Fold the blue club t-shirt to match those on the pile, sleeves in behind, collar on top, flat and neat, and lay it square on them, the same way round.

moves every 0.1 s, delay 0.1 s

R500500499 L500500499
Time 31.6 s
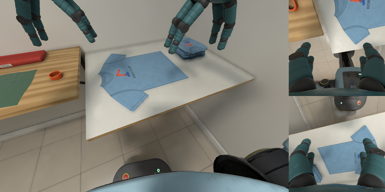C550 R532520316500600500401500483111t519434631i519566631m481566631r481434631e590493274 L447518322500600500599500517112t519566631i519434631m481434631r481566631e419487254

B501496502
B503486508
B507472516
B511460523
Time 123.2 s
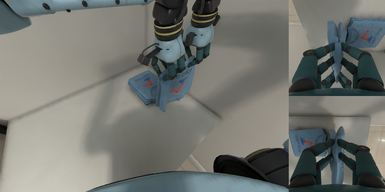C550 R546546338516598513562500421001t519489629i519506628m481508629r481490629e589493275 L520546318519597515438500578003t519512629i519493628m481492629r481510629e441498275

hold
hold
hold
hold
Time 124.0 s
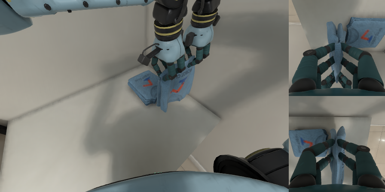C550 R546546338516598513562500421001t519489629i519506628m481508629r481490629e589493275 L520546318519597515438500578003t519512629i519493628m481492629r481510629e441499275

hold
hold
hold
hold
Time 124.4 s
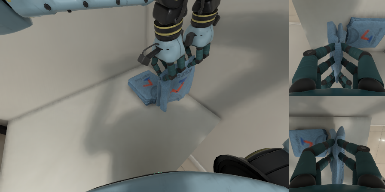C550 R546546338516598513562500421001t519489629i519506628m481508629r481490629e589493275 L520546318519597515438500578003t519512629i519493628m481492629r481510629e441499275

hold
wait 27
R499500499500500501500 L499500499499500501500
R499501501499500501500e503506506 L499501501499500502500
R500503502498500502500e505509509 L499503502498500503500
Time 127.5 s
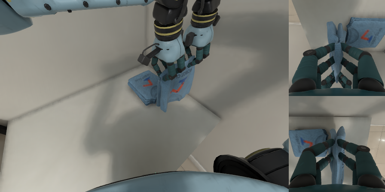C550 R546546339516598513562500421001t519489629i519506628m481508629r481490629e589493275 L520546318518597515438500578003t519512629i519493628m481492629r481510629e441499275

R500504504498500503500e506511511 L500504503497501504500
R500505504498500504500e506511511 L500505504496501504500
R500505505497500504500e506511511 L500505504496501505500
R501505505497501504500e505512511 L499505505496500505500
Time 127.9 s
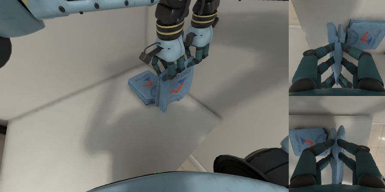C550 R546548340513599510562500422001t519489629i519506628m481508629r481490629e591496278 L520548319514598511438500579003t519512629i519492628m481492629r481510629e444500276

R500505505497501504500e505512511 L500506505496500506500
R500506505497501504500e505512511 L500506505496500506500
R500506505497500504500e504512510 L500506505496500506500
R500505505497500504500e504511510 L499505504496501505500
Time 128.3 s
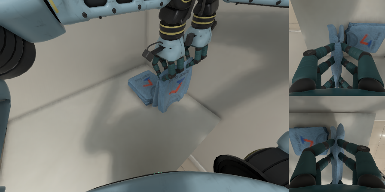C550 R546550342508599506561500421001t519489629i519506628m481508629r481490629e593500281 L520550321508600506438500579003t519512628i519492628m481492629r481510629e450503278

R500505504498500504500e504511509 L499505503496501505500
R500504503498500503500e504511508 L499504503497500504500
R500503502e503510507 L500504502498500503500
R500502501499500501500 L500502501499500502500
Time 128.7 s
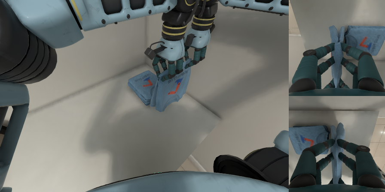C550 R546552344504600503562500421001t519489629i519506628m481508629r481490629e594503284 L519552323502600501439500579003t519512628i519492628m481492629r481510629e455506279

hold
hold
hold
hold
hold
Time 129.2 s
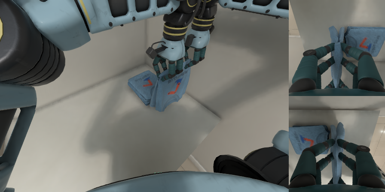C550 R547553344503600502562500421001t519489629i519506628m481508629r481490629e595505285 L520552323500600500438500579003t519512628i519492628m481492629r481510629e457507279

hold
L498499498
hold
hold
hold
hold
hold
hold
hold
hold
Li500536472
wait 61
R496499502 L496500502
R493499506e494503509 L493500506
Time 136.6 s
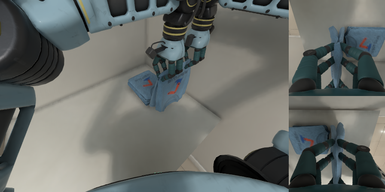C550 R547553344503600502562500421001t519489629i519506628m481508629r481490629e595505285 L519552323500600500438500579003t519511628i519492629m481492629r481510629e457506279

R491500510e491505512 L490501510
R490501512e490506513 L489501512
R489501513 L488502513
R488502514 L488502514
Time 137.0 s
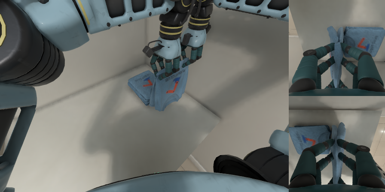C550 R544553347503600502562499421001t519489629i519506628m481508629r481490629e592506288 L517553326500600500439500579003t519511628i519492629m481492629r481510629e456507280

R487502515 L487502515
R486503516 L486503516
R485504517 L486504517
R485506517 L485505517
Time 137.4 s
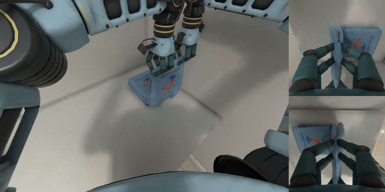C550 R540554353503600502562499421001t519489629i519506628m481508629r481490629e587506292 L513554331500600500439500579003t519511628i519492629m481492629r481510629e456509281

R485507517501500501500 L485507517
R485508518 L484509518501500501500
R484510518 L484510518
R484511519502500501500 L484512518502500501500
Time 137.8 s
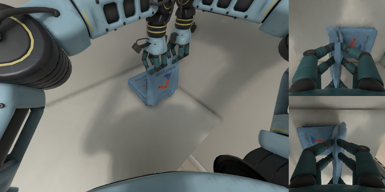C550 R536556359503600502562500421001t519489629i519506628m481508629r481490629e580508297 L509556338500600500438500579003t519511628i519492629m481492629r481510629e456512283

R484513518 L484513518m500536471
R485514518503500501500 L484514517502500501500
R485516517503500501500 L485515517503500501500
R486517517503500501500 L485517516
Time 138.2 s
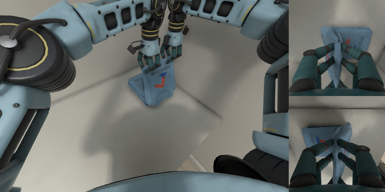C550 R531560365502600503562501421001t519489629i519506628m481508629r481490629e574511301 L503560344499600501438499579003t519511628i519492629m481492629r481510629e455516285

R486518516503500501500 L485518516504501500500
R486519515504500501500 L485519515504500500500
R486519515504500501500 L486519515505500500500
R486519515504500501500 L486519515505500500500
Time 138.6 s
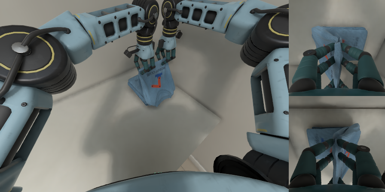C550 R526567371501600506562504421001t519489629i519506628m481508629r481490629e569514304 L499566350499600505439495579003t519511628i519492629m481492629r481511629e453519286

R487519515504500501500 L486519515505500500500
R487519514505500501500 L487520514504500500500
R487519514505500501500 L487519513504500500500
R488518513505500501500 L487518513505500500500
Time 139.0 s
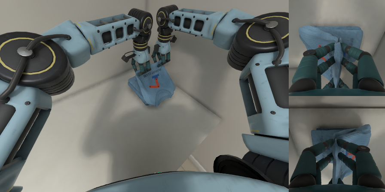C550 R522573377500600510562508422001t519489629i519506628m481508629r481490629e564518307 L495573356499600510438492578003t519511628i519492629m481492629r481511629e451521288

R488517513504500501500 L488518513505500500500
R488517512504500501500 L489517512505500500500
R489517512504500501500 L489517512504500500500
R490516511504500501500 L489516511504500500500
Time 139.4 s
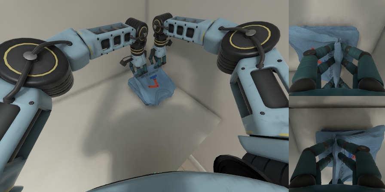C550 R518580382499599514562512422001t519489629i519506628m481508629r481490629e560523309 L491580361498599514438488578003t519511628i519492629m481492628r481511629e448524289

R490515511504500501500 L489515511504500500500
R491514510504500501500 L490514510504500501500
R491513509 L491513509504500501500
R492512508503500501500 L491512508i500536471
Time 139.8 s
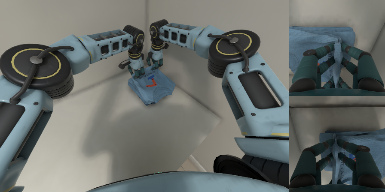C550 R515585386498598518562515423001t519489629i519506628m481508629r481490629e556527310 L487585365498598518438485577003t519511628i519492629m481492628r481511629e447527290

R492511507503500501500 L492511507503500500500
R493509506 L493509506503500500500
R495506503 L495506503m500536472
hold
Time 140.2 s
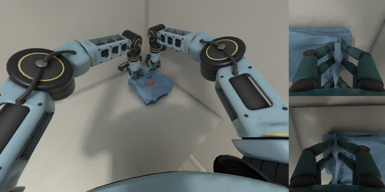C550 R512589389497598520562518423001t519489629i519506628m481508629r481490629e552531311 L485589368498598521438482577003t519511628i519492629m481492628r481511629e446529291

R499500499501500500500
hold
L500499499
hold
hold
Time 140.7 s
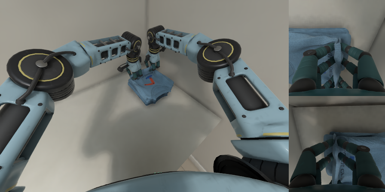C550 R512590390497598521562519424001t519489629i519506628m481508629r481490629e551531311 L484590369498597522438481576003t519511628i519492629m481492628r481511629e446529291

hold
hold
L499499498
R501499498
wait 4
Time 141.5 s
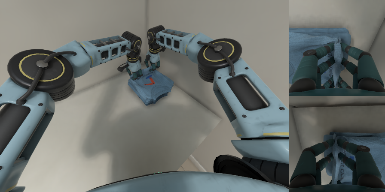C550 R512590390497598521562519424001t519489629i519506628m481508629r481490629e551531311 L484590369498597522438481576003t519511628i519492629m481492628r481511629e446529291

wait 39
R499501499501500500500 L498501500
R498503501502500500500 L497503501501500500500
R496505503 L495505503502500500500
R495506504503500500500 L494506504503500500500
R494506505503500501500 L493506505503499500500
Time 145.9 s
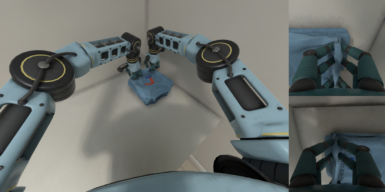C550 R511591391496597522562520424001t519489629i519506628m481508629r481490629e550532311 L484591370498597523438480576003t519511628i519492629m481492628r481511629e446530291

R494506506503500501500 L493506506503499501500
R493506506503500502500 L493506507503499502500
R493506506503500502500r500539470 L493505506503500502500
R494505505503500501500 L493504505503500502500
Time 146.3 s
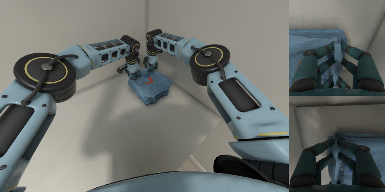C550 R509593394495597525562523425001t519489629i519506628m481508629r481490630e547535311 L482593373496596526438477575003t519511628i519492629m481492628r481511630e446531291

R495504503503500501500 L494503504r500461470
R497502502 L496502502502500501500
hold
hold
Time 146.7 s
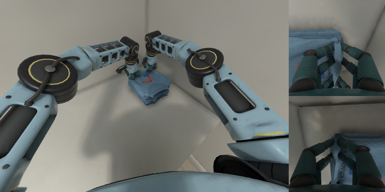C550 R507595396494596527562525425001t519489629i519506628m481508629r481490630e545537311 L480595374495596528438475574003t519511628i519492629m481492628r481511630e446532292

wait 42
R500499497
R500498497500499500500t500522488i500471479m500469478r500534476 Lt500479489i500531478m500531478r500466476
Rt500509496i500489493m500486492r500516491 Lt500492497i500514493m500513493r500483492
Rt500496501i500508502m500506501r500497500 Lt500504502i500494501m500494501r500503500
Rt500492502i500513503m500511502r500491501 L499498499t500508502i500489502m500488502r500508501
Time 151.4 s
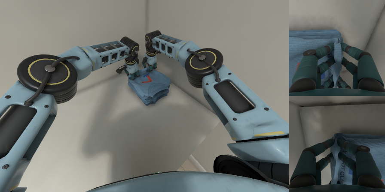C550 R507594396494596527562525426001t519488629i519506628m481508629r481489630e544537311 L480595375495596529438474574003t519512629i519492629m481492628r481511630e446532292

Rt499491503i500514504m500512503r500490502 Lt500508502i500488502m500488502r500509501
Rm500511502r500491501 L500499498t499507502i500491502m500490502r500508501
Rt500496501i500506501m500506501r500495501 Lt500504501i500494501
Rt500499500i500502500m500504500r500498500 Lt500501500m500498500r500502500
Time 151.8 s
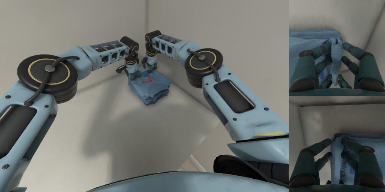C550 R507594396493596527562525426022t518480631i519519631m481519631r481480631e544538311 L480594375495596529438474574022t519520631i519481631m481481631r481519631e446532291

R500499498t500497499i500503499m500506500r500498500 L499499498t500502499i500495500m500497500r500503500
R499498499501500501500r500498500 L498498500i500495500m500498500
R498497501502500501500t500495500i500505500m500508500r500496500 L497497501501499501500t500505500i500493500m500496500r500504500
R498496502503500502500m500507500 L497496502503499502500i500494500
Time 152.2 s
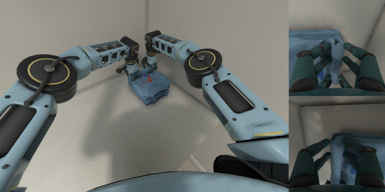C550 R507594396493596528562526426028t518477631i519522631m481523631r481478631e544538311 L480594375495596529438474574029t519522631i519477631m481477631r481523631e446532292

R498495502504500503500t500495500i500506500m500508500r500495500 L497495503504499503500t500505500i500492500m500495500r500505500
R498495502504500504500i500504500m500507500 L496494503505499503500i500493500
R497495502505499504500t500495500i500505500m500508500r500495500 L497495503505499504500t500505500i500496500m500494500r500505500
R497495502505499504500t500497500i500504500r500496500 L497495502505499504500i500499500m500496500r500504500
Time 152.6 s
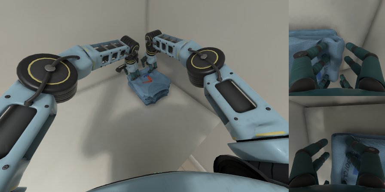C550 R506593397490595531561530427039t518472631i519527631m481531631r481473631e546537311 L479593376492594532438470572042t519528631i519470631m481473631r481527631e446531291

R497495501505499504500t500496500i500505500m500503500r500495500 L497495502505500504500t500504500i500498500m500495500r500505500
R498495501504499503500m500499500 L496495502505500503500
R497495501504499503500 L496496502504500503500t500502500
R498496501503500502500m500498500 L497497502503499502500
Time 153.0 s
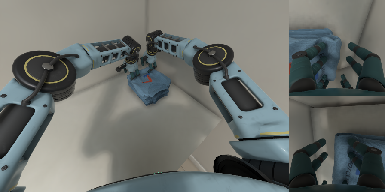C550 R505592399486592536561537429048t518468631i519532631m481536631r481468631e549535311 L478591378487592537439463570048t519532631i519468631m481468631r481532631e446530291

R499498500502500502500m500498500
R500499499
hold
R499499498501500500500
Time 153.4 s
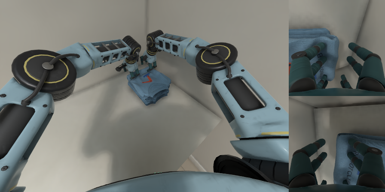C550 R504591400484591538560540431049t518467631i519533631m481534631r481467631e551534311 L477591379485591539439460569050t519533631i519467631m481467631r481533631e447529291

hold
R500499498
hold
hold
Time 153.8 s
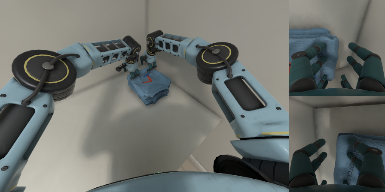C550 R504591400484591539560540431049t518467631i519533631m481533631r481467631e551534311 L477591379485591539439460569050t519533631i519467631m481467631r481533631e447529291

R500495498 L499495498
R500490498 L499490498
R500485497499500500500 L500485497
R501482496499500499500 L501482496
R502479495 L501480495499500499500
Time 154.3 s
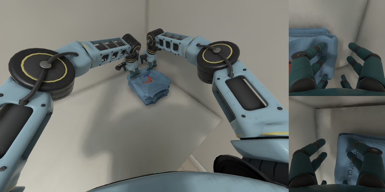C550 R504589400484591539560540431049t518467631i519533631m481533631r481467631e551533311 L477588378485591540439460569050t519533631i519467631m481467631r481533631e447528291

R502477494499500499500 L502478495498500499500
R503477492498500498500 L503476494498501498500
R504476491497500498500 L503476492498501498500
R505477489497500498500 L504477490497501498500
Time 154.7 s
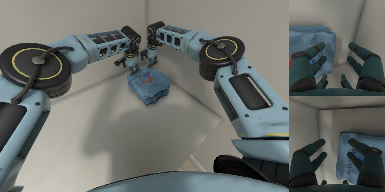C550 R505582398485592537560538430049t518467631i519533631m481533631r481467631e551530311 L478581377486591538439462570050t519533631i519467631m481467631r481533631e447525290

R505477488497501498500e498487497 L504478488497500498500
R506479487497501497500 L505480487497500498500
R506481487497501497500 L505481487497500498500
R505485488497500498500 L504484488497501498500
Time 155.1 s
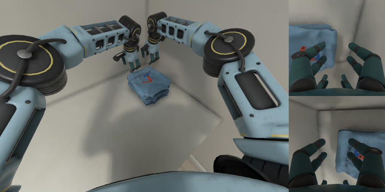C550 R507574395488593534561534429049t518467631i519533631m481533631r481467631e552525309 L480574374489593535439466571050t519533631i519467631m481467631r481533631e446522289

R504487490498500498500 L503488490497501498500
R503492493498500499500 L502492493
L501496495499500499500
L500498497
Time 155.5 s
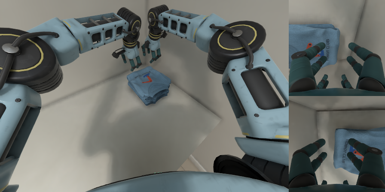C550 R508570392490594532561531428049t518467631i519533631m481533631r481467631e553522309 L481570371491594533439469573050t519533631i519467631m481467631r481533631e445519288

hold
hold
R498502500501500501500t500512500i500488500m500488500r500512500 L498502501502500502500t500488500i500512500m500512500r500488500
R497505503503500503500 L497505504503499504500
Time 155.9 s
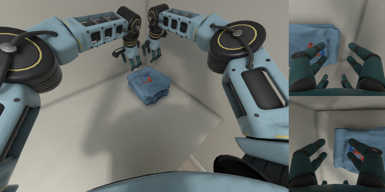C550 R509570392490594531561531427049t518467631i519533631m481533631r481467631e553522308 L481570371491594532438469573049t519533631i519467631m481467631r481533631e445519288

R496508505504499505500t500512500i500488500m500488500r500512500 L496508506504499505500t500488500i500512500m500512500r500488500
R496509507505499507500t500512500i500488500m500488500r500513500 L495509507504499506500t500488500i500512500m500512500r500488500
R496510507505499508500t500510500i500489500m500488500r500511500 L495511507505499507500t500489500i500512500m500511500r500489500
R496511508505499508500t500507498i500488497m500488497r500512496 L495512507505499508500t500492497i500512496m500512496r500488496
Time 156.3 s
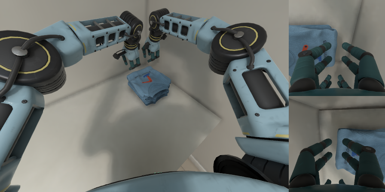C550 R507572395484592535560537429018t518484631i519518631m481518631r481483631e555523309 L480572374485592536440463571018t519516631i519482631m481482631r481518631e447520288

R496512507505499508500t500503500i500496500m500496500r500504500 L496512507506499508500t500497500i500504500m500504500r500496500
R496513507506500508500t500507497i500489495m500489495r500512495 L495513507506499508500t500492497i500512495m500512495r500487495
R496514505506500508500t500516493i500478488m500478488r500523488 L496514505506499508500t500483492i500524487m500524487r500476487
R497514504506500508500t500502499i500496499m500496499r500504499 L496514504506500508500t500498499i500504499m500504499r500496499e506512504
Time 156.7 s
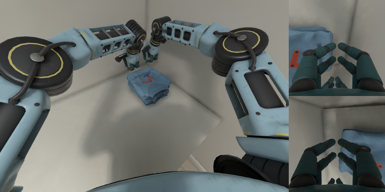C550 R506577398476588540557547432000t518492629i519507629m481508629r481493629e558525310 L478577377477588541443453567000t519508629i519493629m481493629r481507629e450523289

R497514503506499508500t500501500i500497500m500496499r500504499 L496514504505500509500t500505503i500494503m500495503r500506503e506515503
R497514503506499508500t500496502i500505503m500504502r500496502 L497515503505500508500i500493503m500494503e506515504
R498514503506499508500t500496502i500506502m500505502r500494502 L498515502505499508500e507515503
R498514502505500508500i500505502 L498514502505500508500i500498501m500498501r500502501e507514502
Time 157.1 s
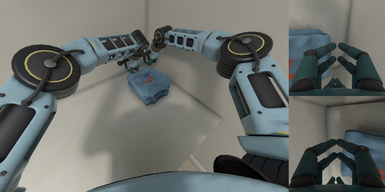C550 R504582400468583546552556436000t518491630i519507629m481508629r481493630e563527310 L477582379468583546447444564004t519511631i519490630m481490630r481510631e451526289

R498514501505500507500t500499501m500502501r500497501 L498513501505500507500e505513502
R498513500504500506500 L498512500504500506500e506513503
R499510499 L498511499503500504500e504511503
R499508498 L499509499e502512503
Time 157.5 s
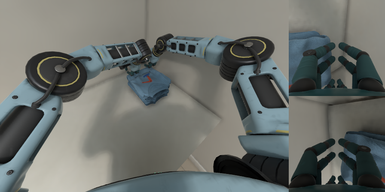C550 R504586401462578550548563439005t518489631i519511631m481511631r481489631e567530310 L476586379462578550452437561006t519511631i519489631m481489631r481511631e453530290

R499508498501500501500 L499509499501500501500e501511502
R499510498 L499510498e500512503
R500511499 L499511498e500512503
R500512499 L499513498e500513503
